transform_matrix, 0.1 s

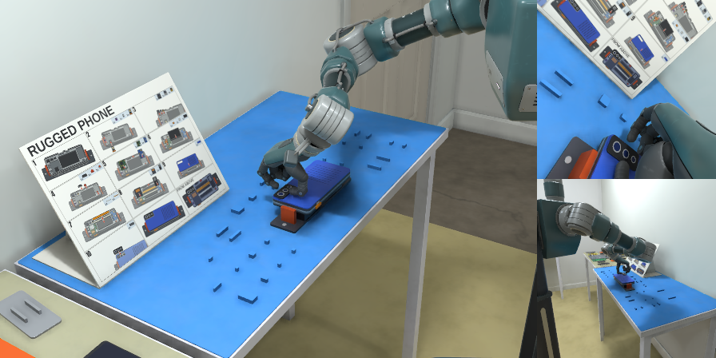R 483 -25 47, -7 -14 -99, 86 -51 2, 15, tips 18 26 107, 18 68 108, 6 44 69, -10 40 62, -22 40 55. Base. Camera 414 1215 799, 7 -86 -50, -100 -6 -3
matrix: 0.510 0.858 -0.065 0.483 0.847 -0.514 -0.138 -0.025 -0.152 0.015 -0.988 0.047; gripper: 0.015; thumb: 0.018 0.026 0.107; index: 0.018 0.068 0.108; middle: 0.006 0.044 0.069; ring: -0.010 0.040 0.062; little: -0.022 0.040 0.055
base: 0.000 0.000 0.000

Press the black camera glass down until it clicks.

matrix: 0.510 0.860 0.003 0.481 0.853 -0.505 -0.132 -0.024 -0.112 0.070 -0.991 0.064; gripper: 0.014; thumb: 0.017 0.026 0.107; index: 0.018 0.067 0.108; middle: 0.006 0.044 0.073; ring: -0.010 0.040 0.064; little: -0.021 0.039 0.058
